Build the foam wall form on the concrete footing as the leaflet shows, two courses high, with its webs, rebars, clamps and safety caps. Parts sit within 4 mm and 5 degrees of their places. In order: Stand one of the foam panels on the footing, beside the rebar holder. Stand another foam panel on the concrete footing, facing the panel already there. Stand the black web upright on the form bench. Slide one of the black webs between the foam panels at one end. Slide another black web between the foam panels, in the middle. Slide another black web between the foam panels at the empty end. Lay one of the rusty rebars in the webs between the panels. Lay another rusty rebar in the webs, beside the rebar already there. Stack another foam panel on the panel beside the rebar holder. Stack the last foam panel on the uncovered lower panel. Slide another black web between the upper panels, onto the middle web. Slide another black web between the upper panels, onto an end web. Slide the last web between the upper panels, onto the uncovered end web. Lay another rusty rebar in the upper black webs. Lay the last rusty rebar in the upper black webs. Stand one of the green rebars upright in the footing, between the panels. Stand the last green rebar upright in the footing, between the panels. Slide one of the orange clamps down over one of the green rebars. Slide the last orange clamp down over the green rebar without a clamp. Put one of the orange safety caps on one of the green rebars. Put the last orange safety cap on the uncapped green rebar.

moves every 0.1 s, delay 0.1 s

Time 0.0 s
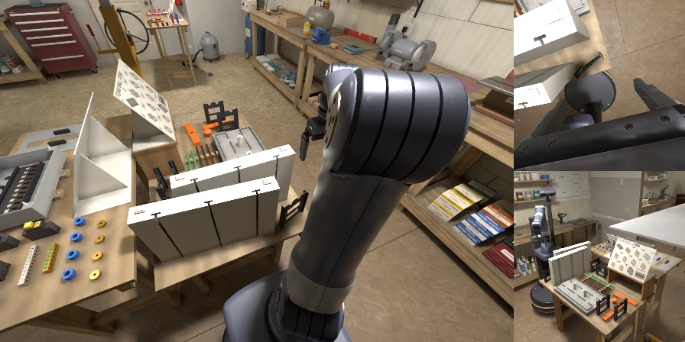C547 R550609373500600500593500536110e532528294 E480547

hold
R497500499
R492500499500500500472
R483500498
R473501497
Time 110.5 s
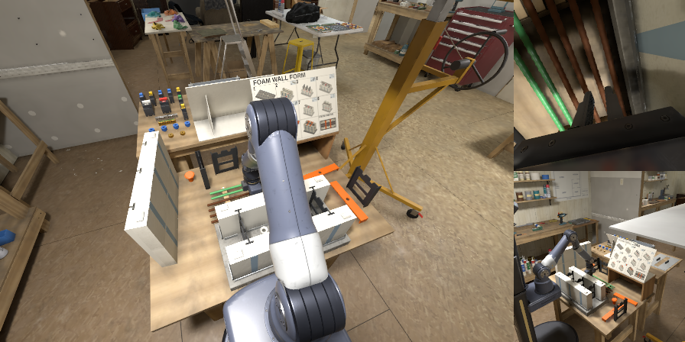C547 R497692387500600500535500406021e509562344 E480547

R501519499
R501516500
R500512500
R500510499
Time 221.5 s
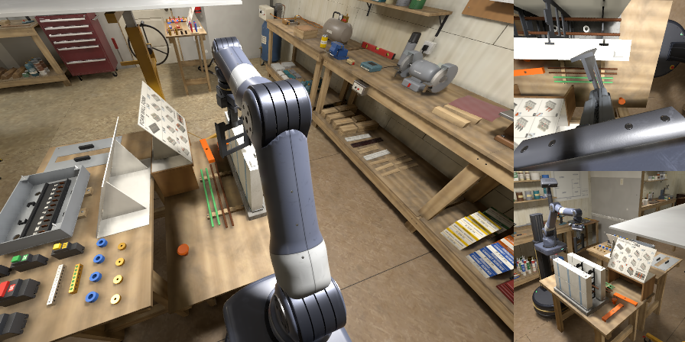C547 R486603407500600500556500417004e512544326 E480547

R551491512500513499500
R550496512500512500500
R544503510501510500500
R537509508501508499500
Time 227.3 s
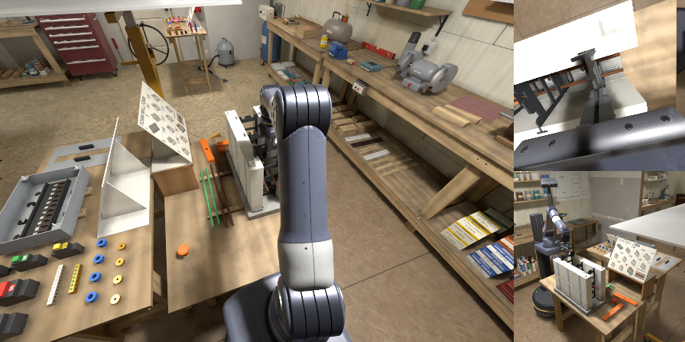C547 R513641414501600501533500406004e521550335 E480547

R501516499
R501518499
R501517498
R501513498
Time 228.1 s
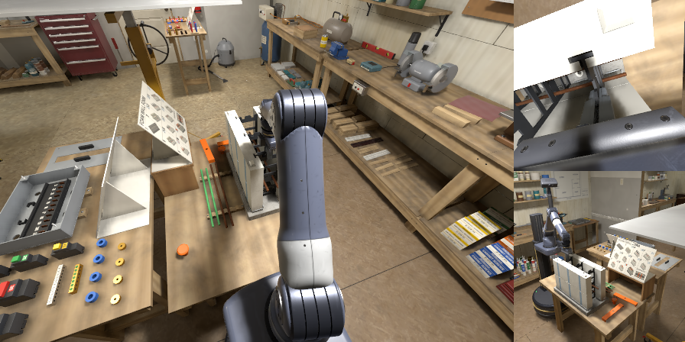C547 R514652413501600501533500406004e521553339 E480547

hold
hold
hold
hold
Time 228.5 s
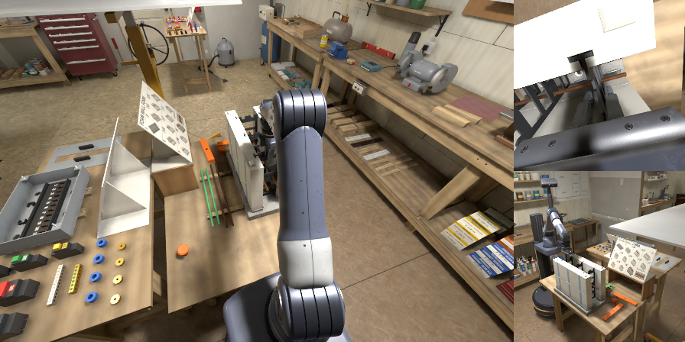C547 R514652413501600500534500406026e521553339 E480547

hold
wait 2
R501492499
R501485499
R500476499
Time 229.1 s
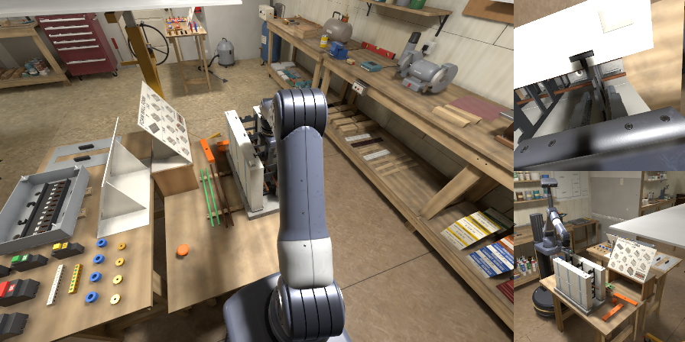C547 R514649414501600501534500406029e521552338 E480547

R499470499500498500492
R494468498501495499500
R487470498501492498500
R476478498501489498500
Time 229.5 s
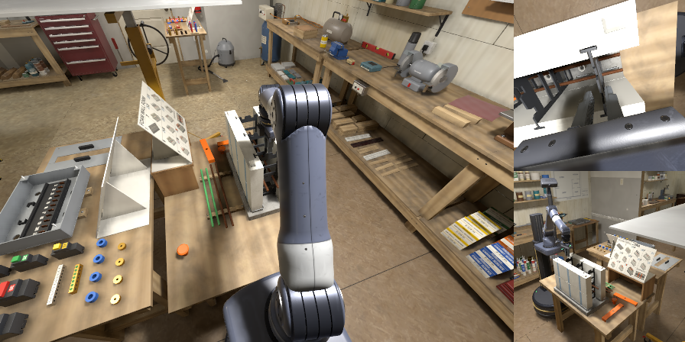C547 R511636413502600502540501409021e520548333 E480547

R466488497501488498500
R456497496501485497500
R452504496501482497500
R452510497502482497500
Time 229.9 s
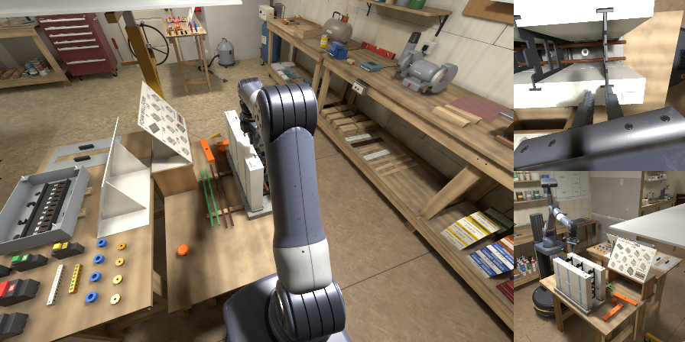C547 R493634412506600504560500420021e512549332 E480547

R455514497503482498500
R458518497503481498500
R462522497503481498500
R466525498503482498500
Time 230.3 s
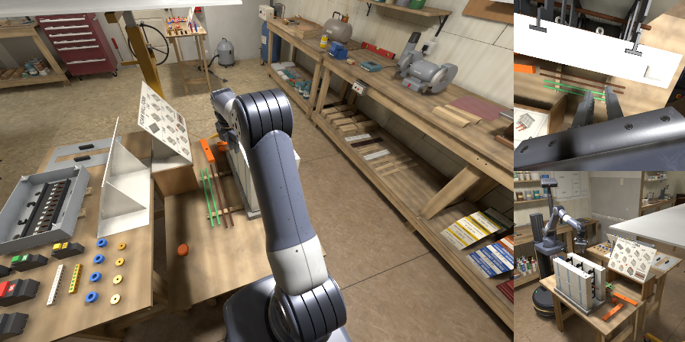C547 R474642411507599510580500440021e502552333 E480547

R469529499503482499500
R473533499503481499500
R477535499504481499500
R480538499504481499500
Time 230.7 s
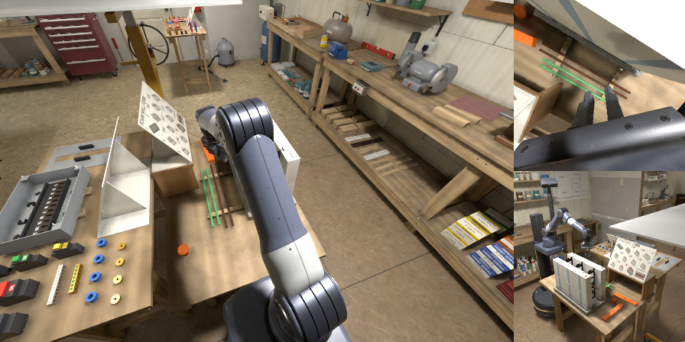C547 R461657411506598517594500466021e494558335 E480547

R483540499504482499500
R486542499504482500500
R488543500504481500500
R490546500504481500500
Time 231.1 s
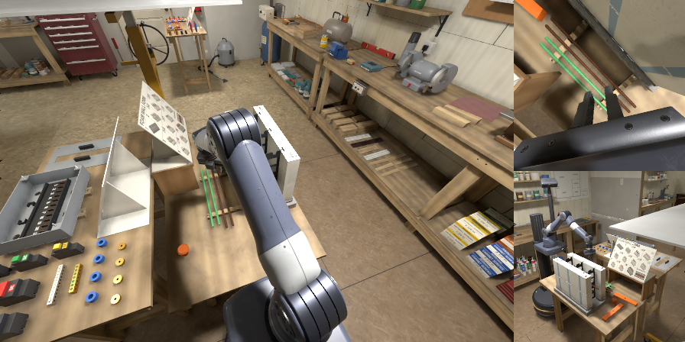C547 R454676411501597523600500494021e489567339 E480547

R491547500504482501500
R493549499503482501500
R495549499503483501500
R497542500503487501500
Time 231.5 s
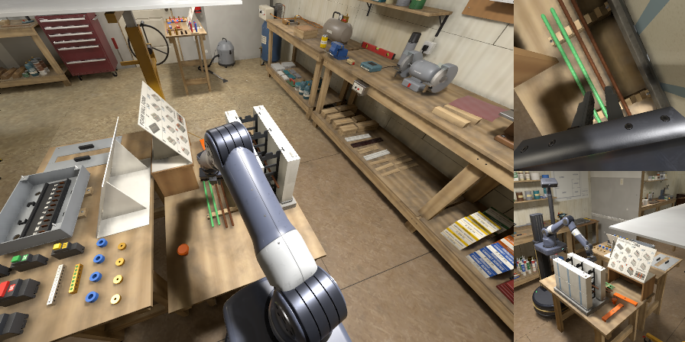C547 R451698411494596527598500521021e485579345 E480547

R499535499503490501500
R500526500502493501500
R500517500501495500500
R500508500
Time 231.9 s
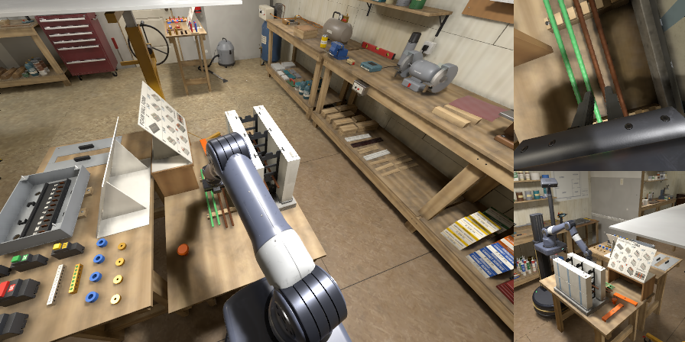C547 R450710411490595529595500533021e484588348 E480547

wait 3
R501499499
R501500499
R501502500
R501505502
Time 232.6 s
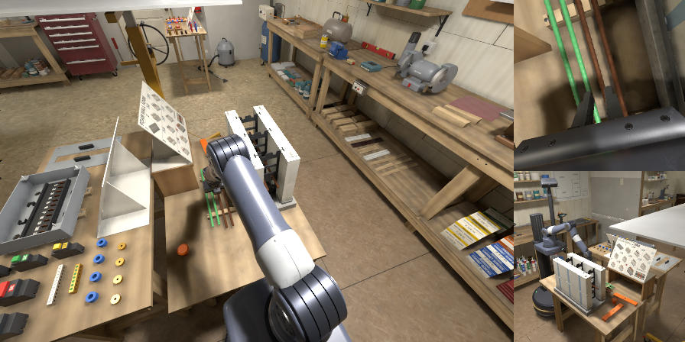C547 R450711411490595529594500533021e483589348 E480547

R501508503
R500512505
R500517507
R500519507
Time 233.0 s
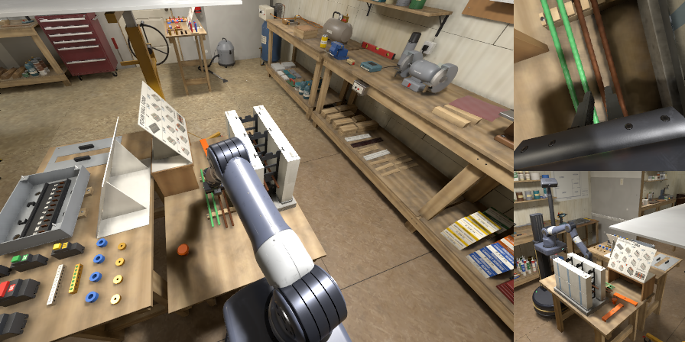C547 R450716413490595529594500533021e483595350 E480547

R500520506
R499518506
R499514505
R499509503
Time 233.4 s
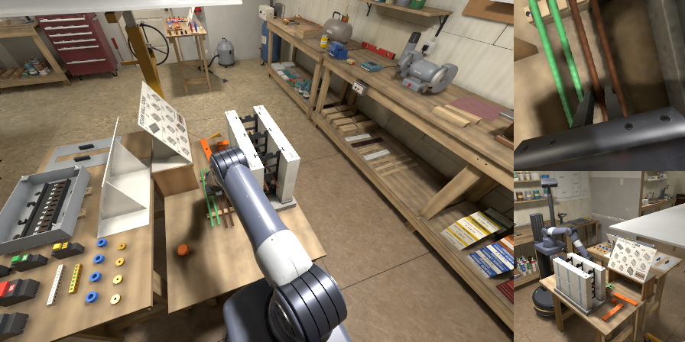C547 R449725416490595529594500533021e483604352 E480547

R500505501
R500502500501500501479
R501501500
R501501500500500500500
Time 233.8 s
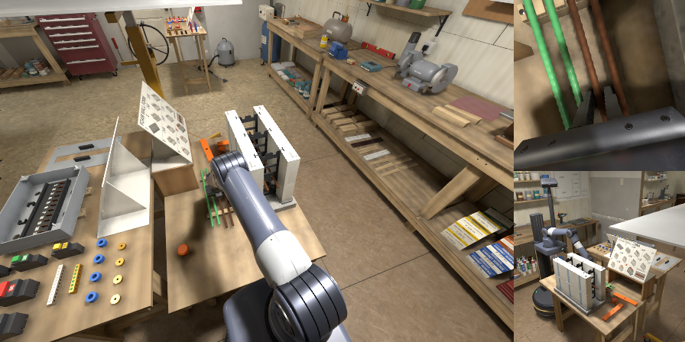C547 R449727416489595529594501533012e483606352 E480547

hold
hold
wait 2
R501495500
R501489500
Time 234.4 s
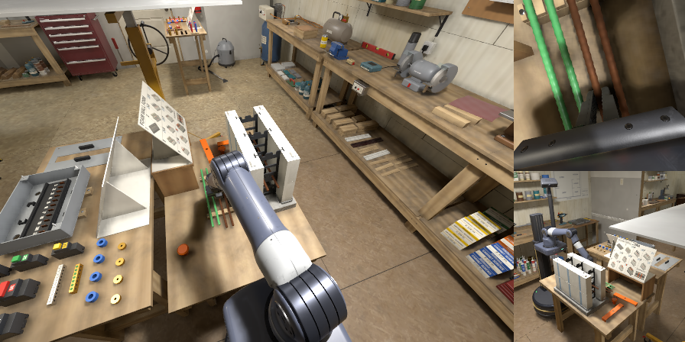C547 R449727416490595529594500533012e483605352 E480547

R501476500
R501464500
R501453500
R501449500
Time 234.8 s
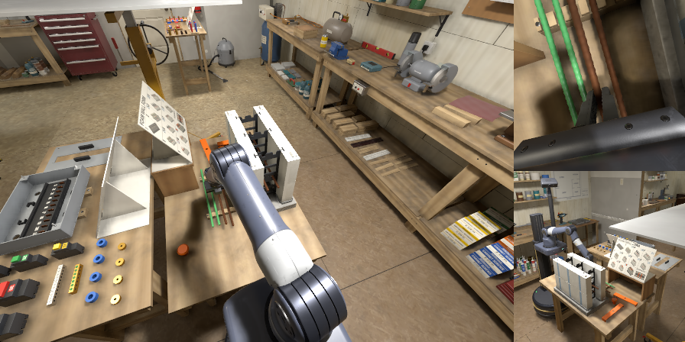C547 R449713416490595529594500533012e484594350 E480547

R502446501
R504446501
R505445502
R506446503
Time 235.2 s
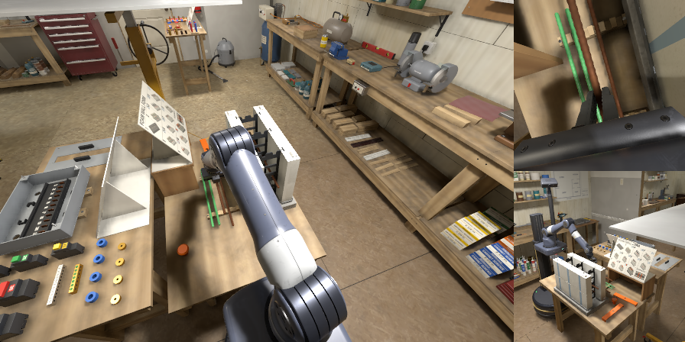C547 R450690417490595529594500533012e488577345 E480547

R508445504
R510446504
R512447505
R514449507
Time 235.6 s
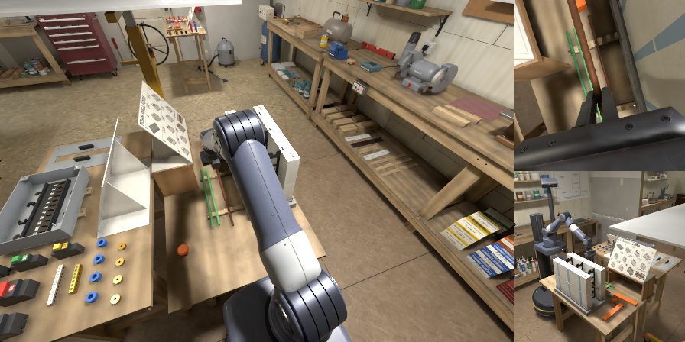C547 R454667419490595529594500533012e494564340 E480547

R517450509
R522450511
R527455513
R532460516
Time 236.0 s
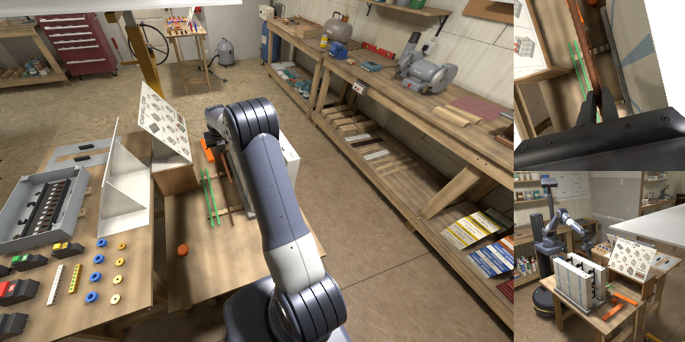C547 R463647424490595529594500533012e501556336 E480547

R537469519
R541477521501500500500
R545483523
R545487522
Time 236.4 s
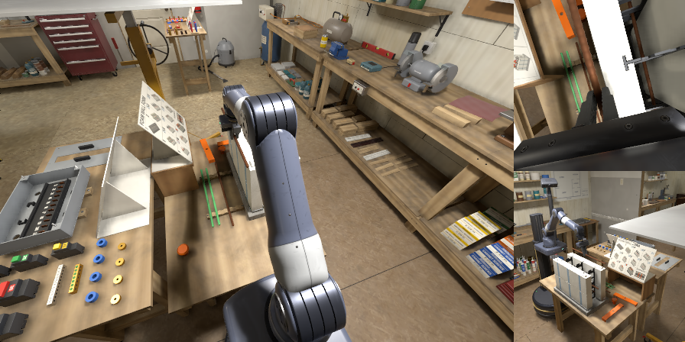C547 R478637432489595528594501534012e507555337 E480547

R541493520
R535500517
R524508512
R515512507501500500500
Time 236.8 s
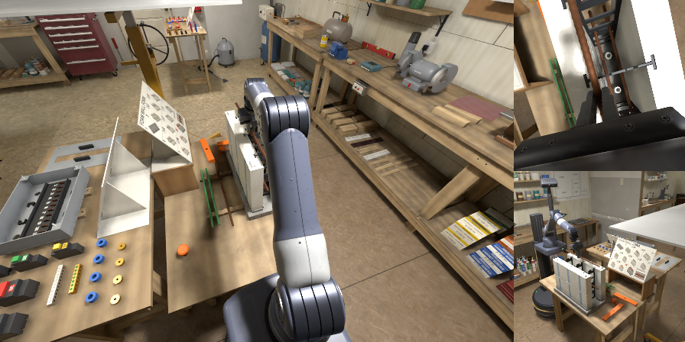C547 R495637441489595529594501533012e516559343 E480547

R507513503
R502510500
R500504499
hold
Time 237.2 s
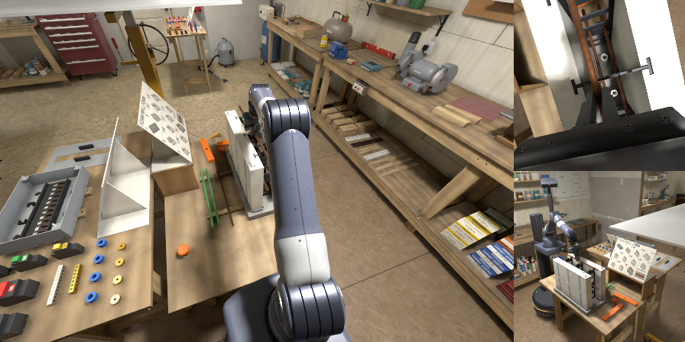C547 R497642442490595529594500533012e516561345 E480547

hold
R501498499
R500499499
R500501499
R500502499502500500500
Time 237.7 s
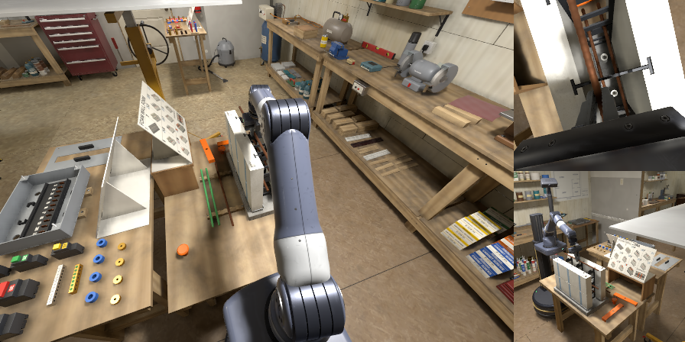C547 R497643442490595529594500533012e516561345 E480547

R500502499
R500502499
R500503500501500501500
R500503500
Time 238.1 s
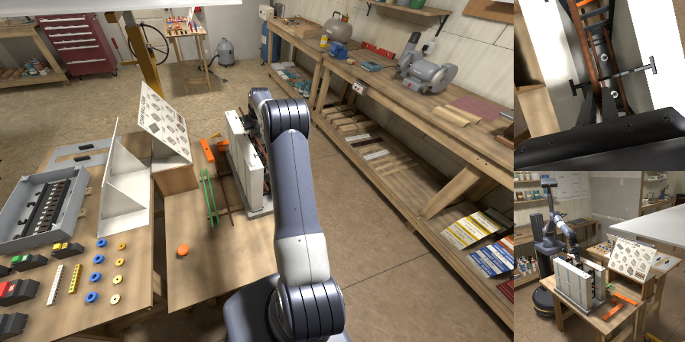C547 R497645443489595530594500533012e516562345 E480547

R501503499
R501503499
R501503499
R500502499
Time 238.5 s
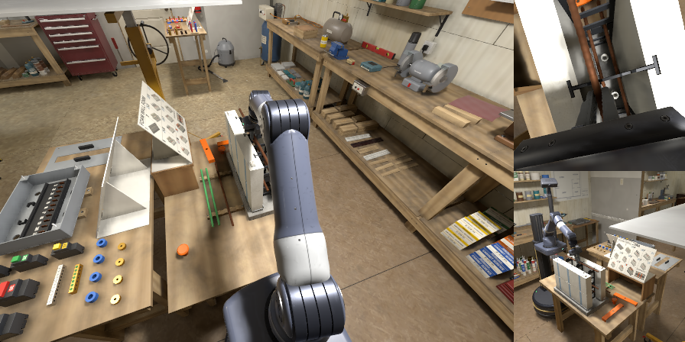C547 R497647443489595531594500533012e516562346 E480547

R500502499
R500503499
R501503499
R501503499
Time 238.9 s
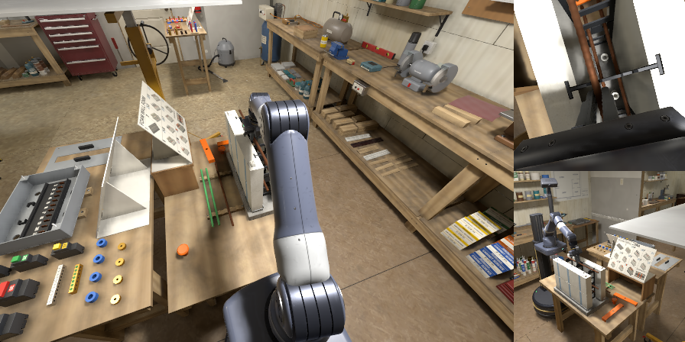C547 R497649443489595530594500533012e516563346 E480547

R501503499
R501504499
R501498499
hold
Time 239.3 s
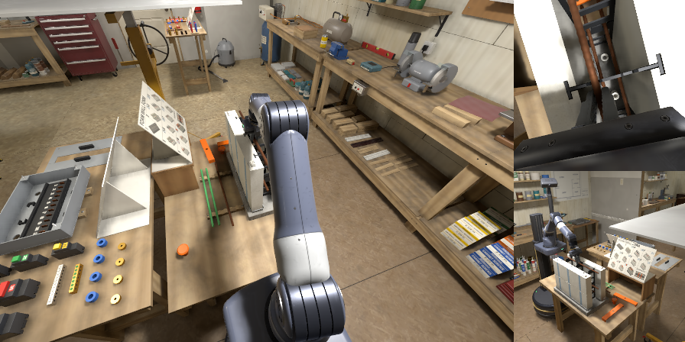C547 R497649443489594531594500533012e516563347 E480547

hold
hold
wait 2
R500495499
R500492499
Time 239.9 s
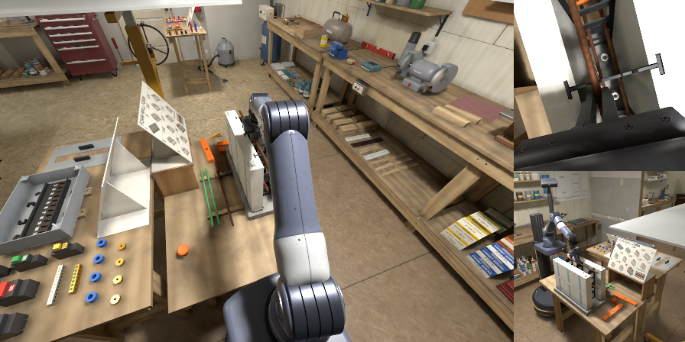C547 R497649443489595531594500533012e516563346 E480547

R500487499
R501484499
R501485499
R500489499
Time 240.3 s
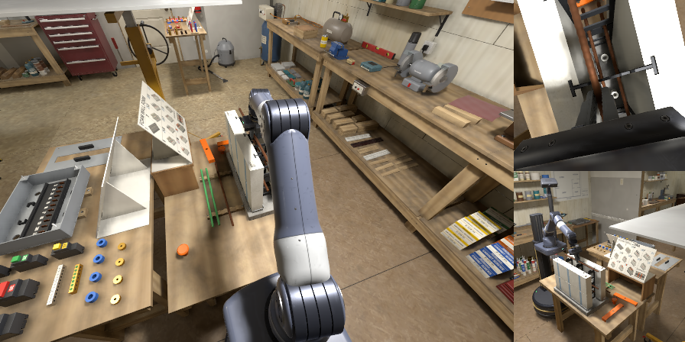C547 R497644442489595530594500533012e516561345 E480547

R500493499
hold
hold
hold
R500499500
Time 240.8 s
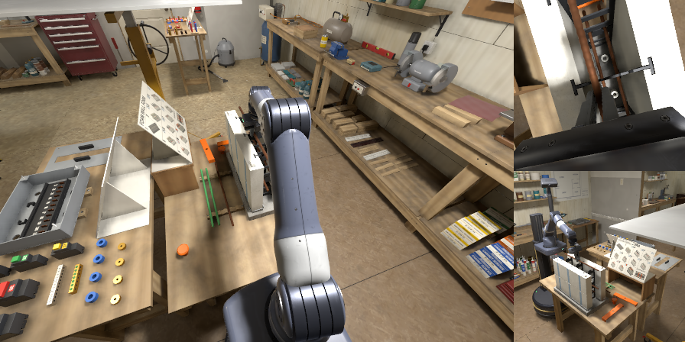C547 R497643442489595531594500533012e516561345 E480547

R500500500501500500500
R501501499
R501502499
R501503500502500500500
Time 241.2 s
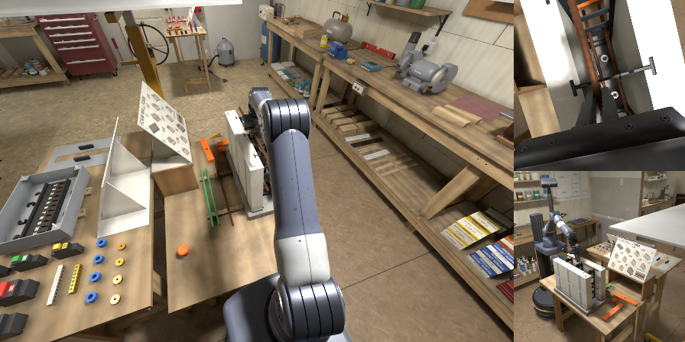C547 R497644443489594531594500533012e516561345 E480547

R500503499
R500503499
R500503499
R501504499
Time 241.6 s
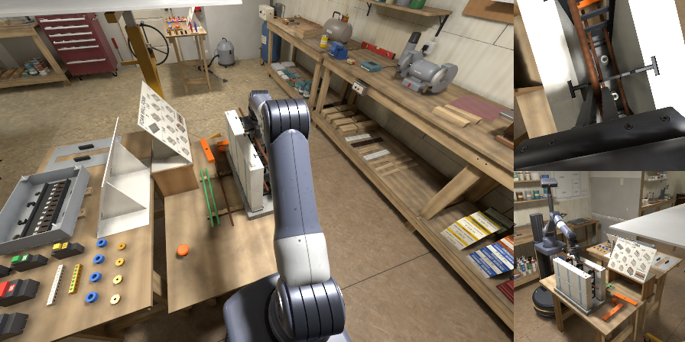C547 R497647443489594532594499533012e516562345 E480547

R501503499
R501503499
R500503499
R500502499
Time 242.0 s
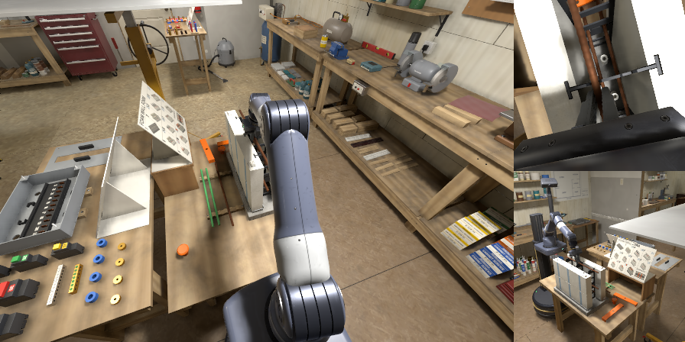C547 R497649443489594532594499533012e516562346 E480547

R500501499
R500502499
hold
hold
R500498499
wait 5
R501499499500500500510
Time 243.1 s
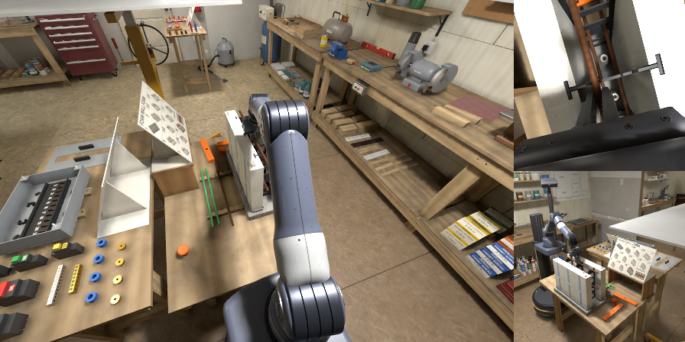C547 R497649443489594532594499533012e516562346 E480547

R501499499500500500508
hold
hold
hold
hold
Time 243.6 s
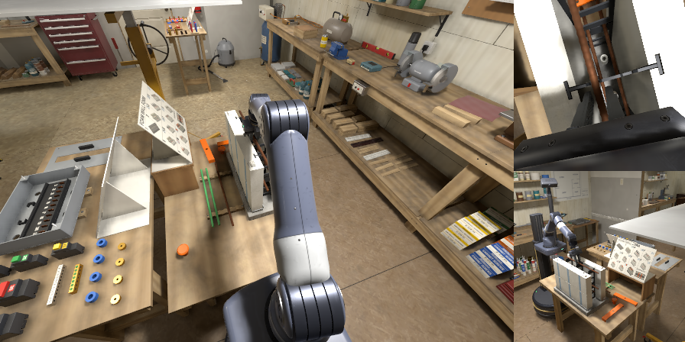C547 R497649443489594532594499533021e516562346 E480547

R500499499
hold
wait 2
R501493499
R501486499
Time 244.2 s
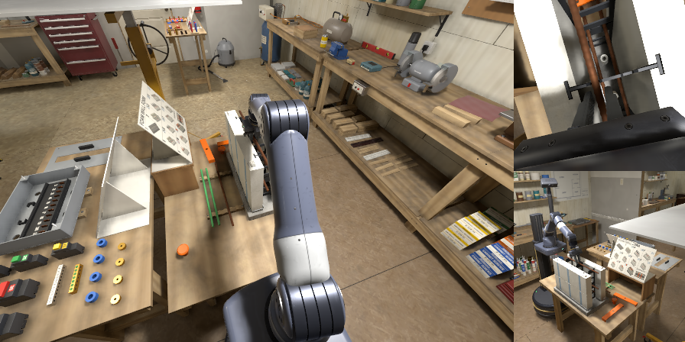C547 R497648443489594532594499533020e516562346 E480547

R500479499
R499477498
R494478494
R487482489
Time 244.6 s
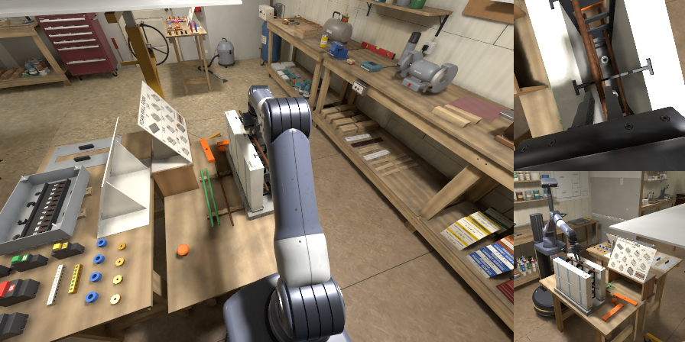C547 R496639442489594532594499533020e516559343 E480547

R475487482
R465493475499500500500
R460498470
R458503469
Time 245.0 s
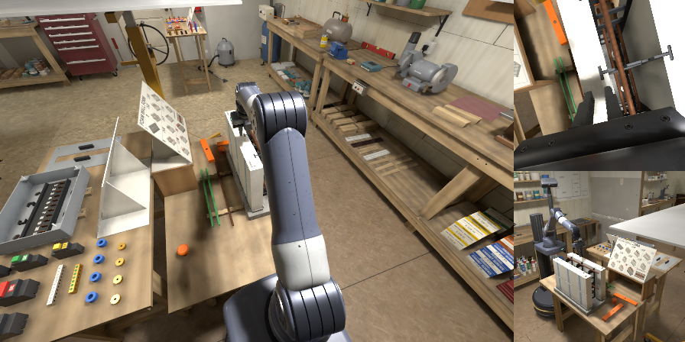C547 R482636432489594531594499533020e510553336 E480547

R462512471
R467521475
R472532479499500501500
R477541482
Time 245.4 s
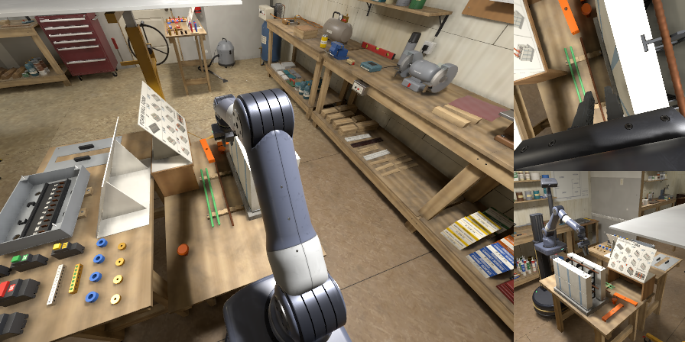C547 R467645421489594531594500533020e503552333 E480547

R482548485499500500500
R486551489
R490553492
R493553493
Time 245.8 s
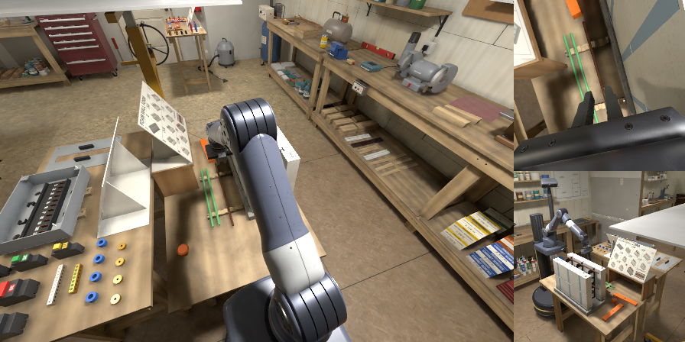C547 R460668416490595530594500533020e496560338 E480547

R495553494
R496554496499500500500
R497553497
R498550498
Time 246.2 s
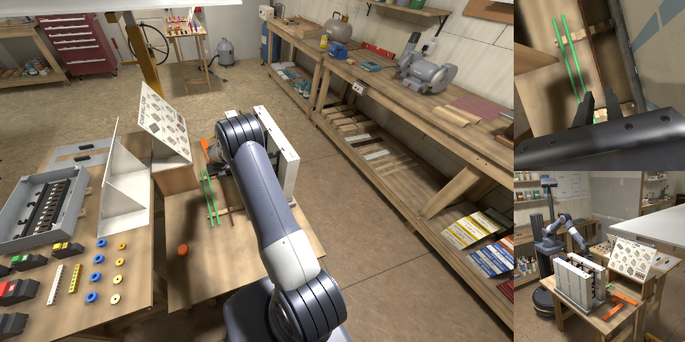C547 R458692414490595529594500533020e491574346 E480547

R500543498
R500536499500500501500
R500526499
R501516499
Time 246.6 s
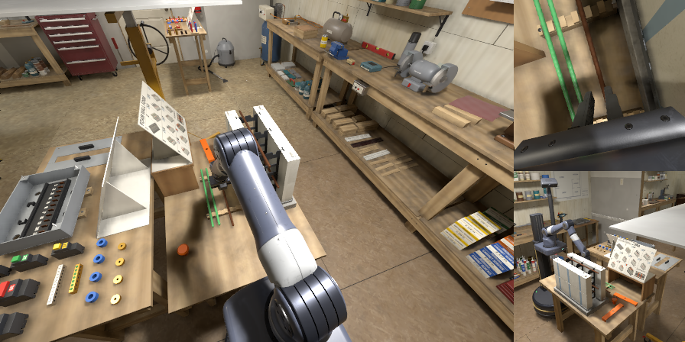C547 R457709414489595529594501533020e488586350 E480547

R501507499
hold
hold
R501500500
R501502501
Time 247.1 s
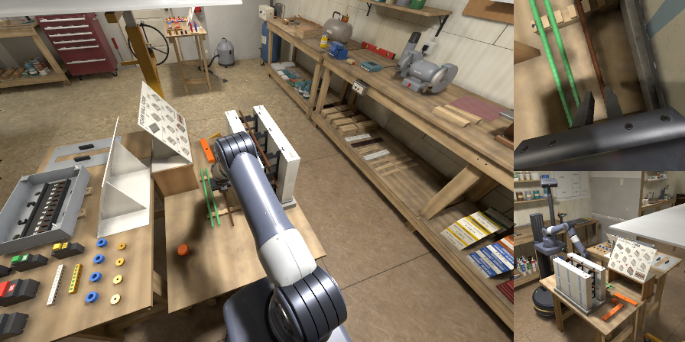C547 R457711414489595529594501533020e488588351 E480547

R500505502
R500508502
R501511503
R500513505501500500500
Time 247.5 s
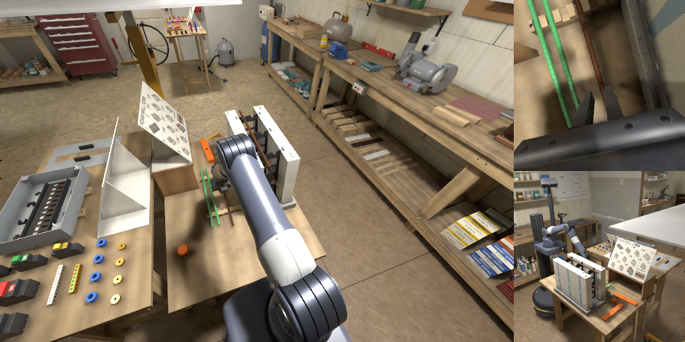C547 R457714415489595529594501533020e488592352 E480547

R500517506
R499518506
R499517505
R499514504
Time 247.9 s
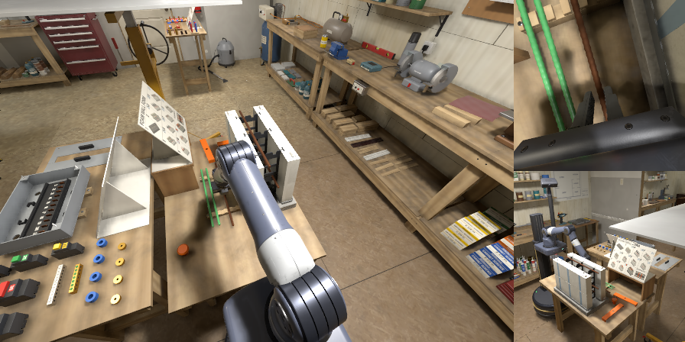C547 R457722417490595529594500533020e487600354 E480547

R500512503
R500509503
R500505502
R500502501500500500480
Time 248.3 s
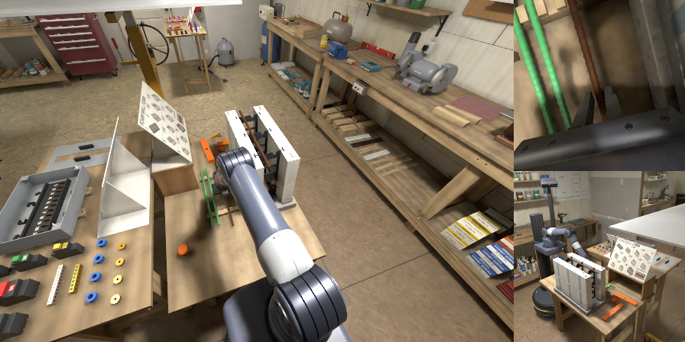C547 R456727419490595529594500533020e487605354 E480547

hold
hold
R501500499
hold
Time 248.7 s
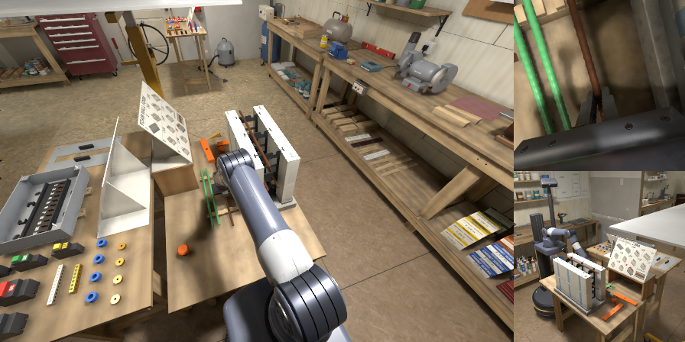C547 R456727419490595529594500533012e487605355 E480547

hold
R501495499
R501489499
R500476501
R500466501
R500455500
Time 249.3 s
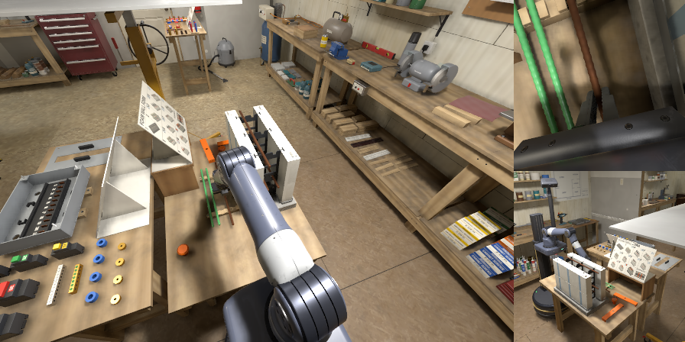C547 R456721419490595529594500533012e488598353 E480547

R501450499
R501446500
R502445501
R503446501
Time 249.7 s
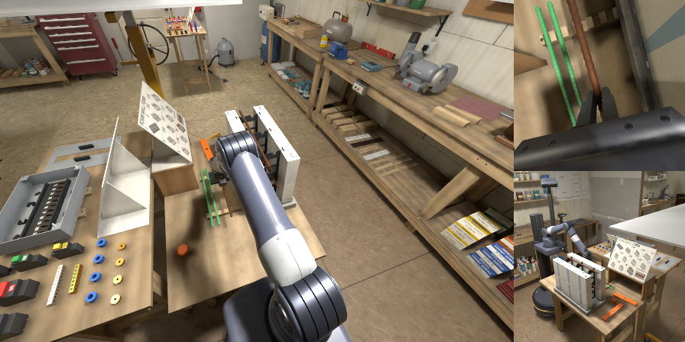C547 R456700419490595529594500533012e490581349 E480547

R504446501
R505446502
R507446503
R508447503
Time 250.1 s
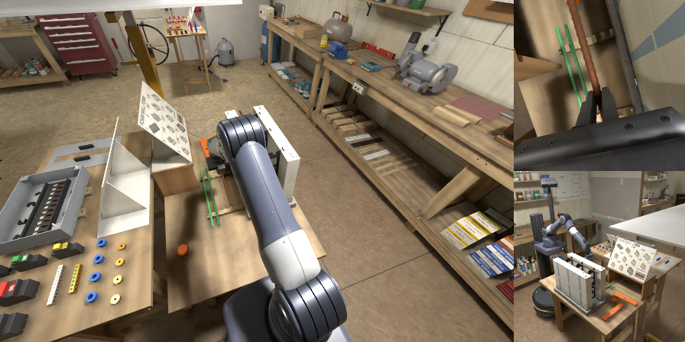C547 R458677420490595529594500533012e495567342 E480547

R510447504
R513448506
R516449508
R521451510501501500500
